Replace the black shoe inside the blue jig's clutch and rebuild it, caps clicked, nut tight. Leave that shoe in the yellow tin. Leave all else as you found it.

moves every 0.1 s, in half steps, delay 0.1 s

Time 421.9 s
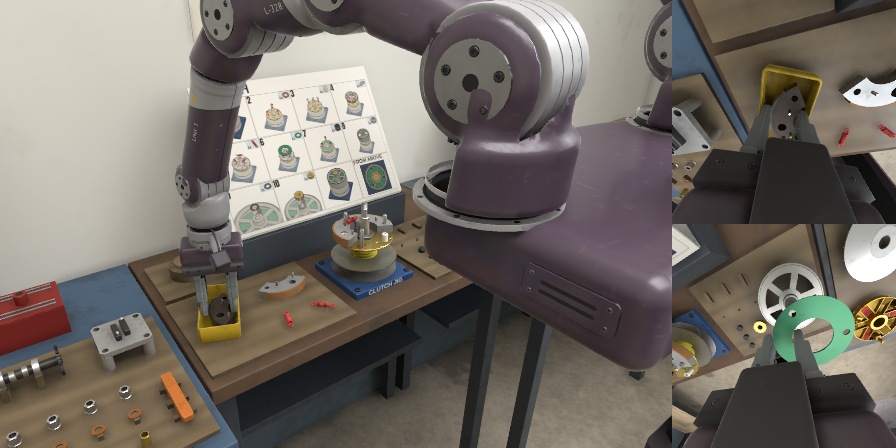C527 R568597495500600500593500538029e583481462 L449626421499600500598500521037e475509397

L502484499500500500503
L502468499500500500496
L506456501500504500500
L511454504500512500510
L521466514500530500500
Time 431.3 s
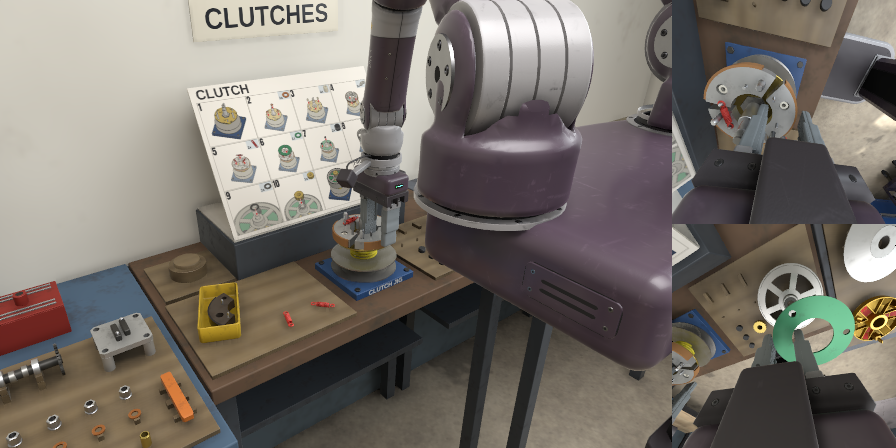C527 R568597495500600500593500538029e583481462 L518609450500600500559500419045e522490417

hold
hold
hold
L499490498
L499478498
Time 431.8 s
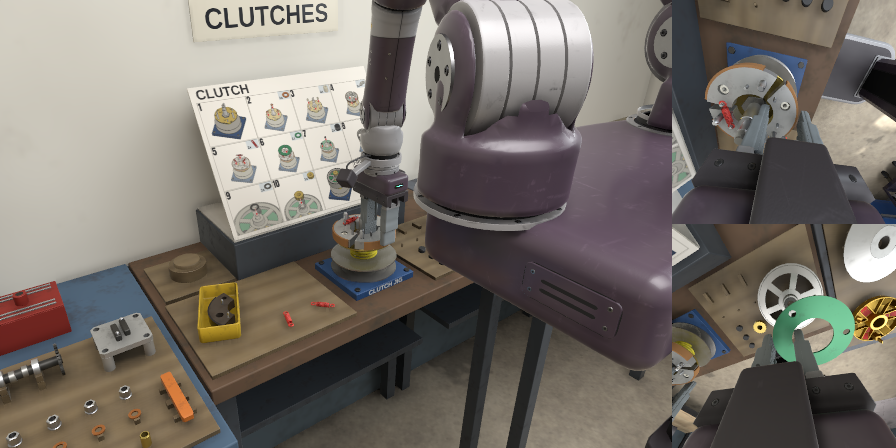C527 R568597495500600500593500538029e583481462 L518608451500600500559501419042e522490417

L499462498
L499446498
L499440498
L496440495500496500500
L490452490500484500510
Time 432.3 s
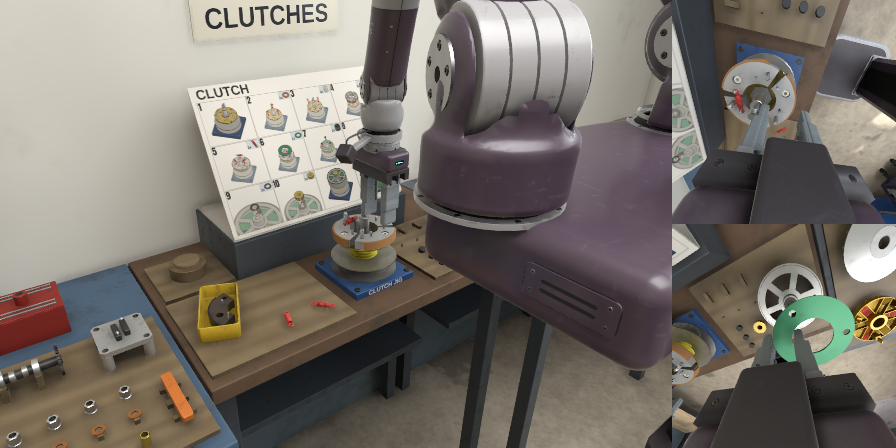C527 R568597495500600500593500538029e583481462 L517595451500600501560501420042e523479412

L481472482500468500500
L472492473500448500500
L461508464500428500500
L454518459500416500500
L453522458500412500500
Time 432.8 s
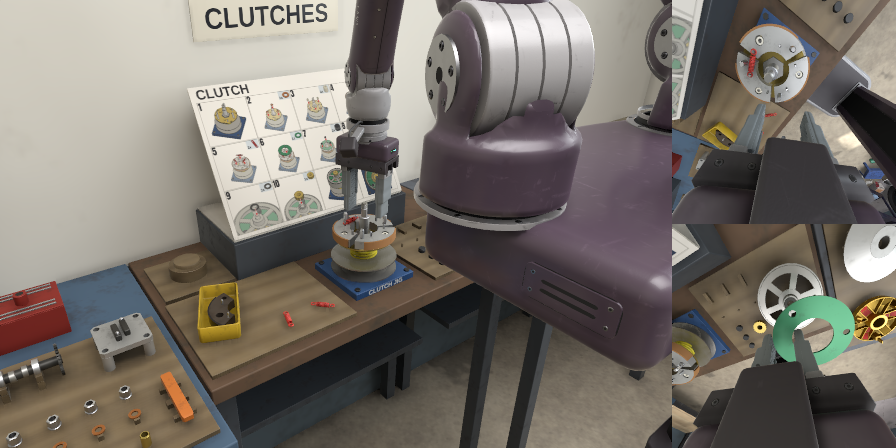C527 R568597495500600500593500538029e583481462 L510593445500600501589501454052e519476409

L452526456500408500500
L453526458500408500500
L456530458498410501500
L458534461498410501500
L460540463501410502500
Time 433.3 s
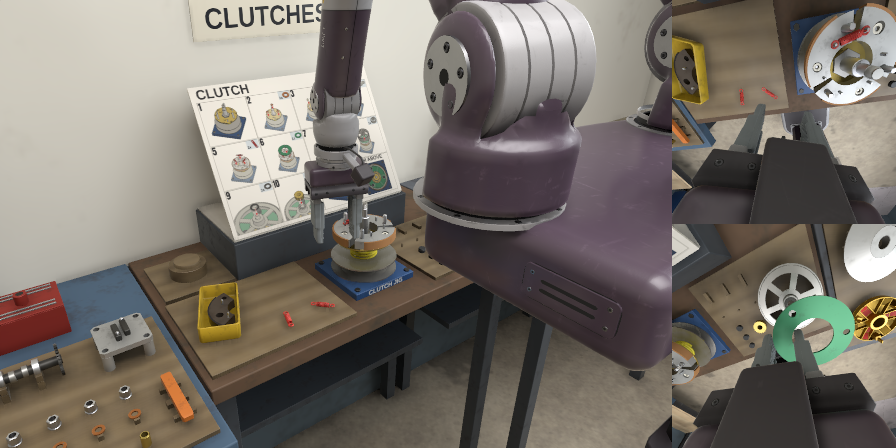C527 R568597495500600500593500538029e583481462 L497601434500600500594500535052e509480407

L461542464501408502500
L462542463500408500500
L462542463500408500500
L462542466501410502500
L462542466498410501500
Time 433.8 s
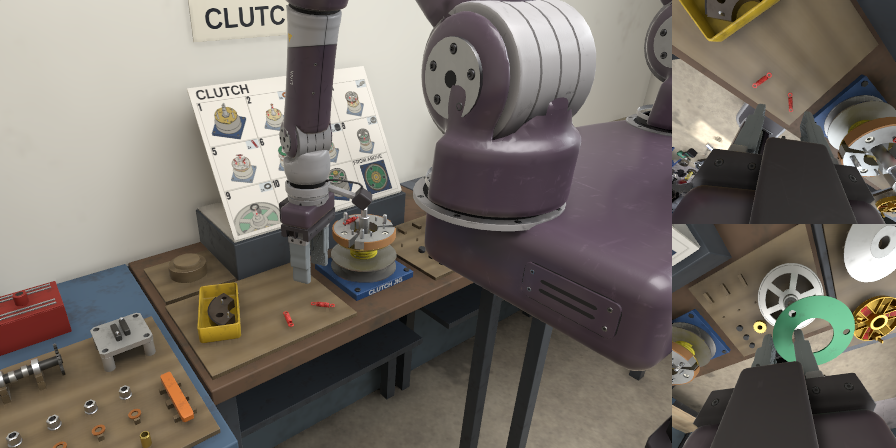C527 R568597495500600500593500538029e583481462 L487613425500600499535500594052e499489406

L464538469498416501500
L470532473501428502500
L479522478501448502500
L486514485501466502500
L494506492501482502500
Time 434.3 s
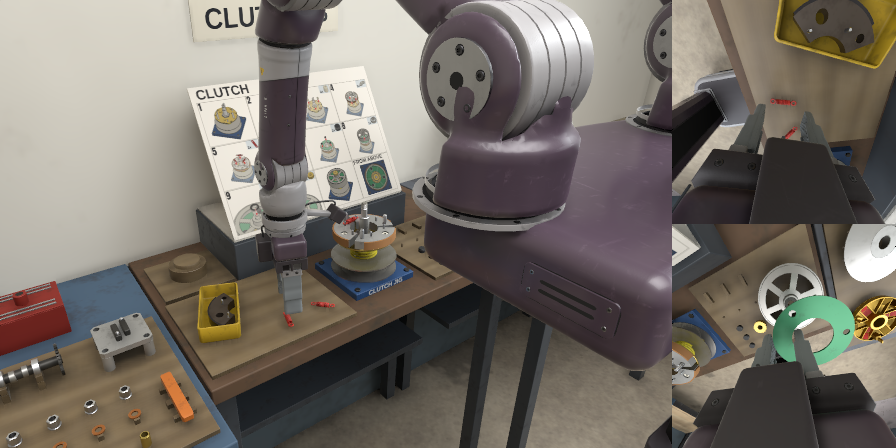C527 R568597495500600500593500538029e583481462 L478622419501600499471501596052e490497403

hold
L500498497
L500498497500500500500
hold
hold
L500508497
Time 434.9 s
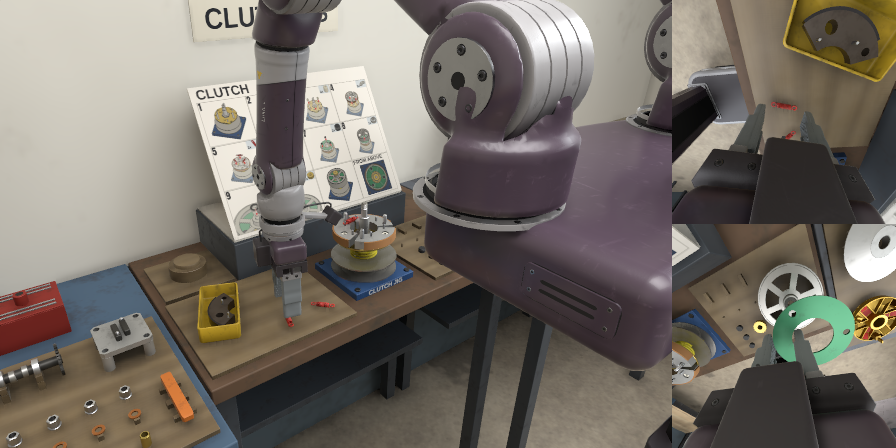C527 R568597495500600500593500538029e583481462 L478622418500600500466500594052e489498403

L500516497
L499528498
L499534498500498500500
L500528497
L500518497
